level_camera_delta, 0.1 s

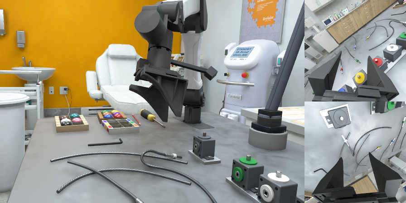R 48 121 573, -7 91 -41, 31 -37 -88, 75. L 228 118 270, -98 19 10, 20 62 76, 75. Camera 230, 1 16 99, 100 -3 0

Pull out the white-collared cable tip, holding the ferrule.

R500488504500500500500
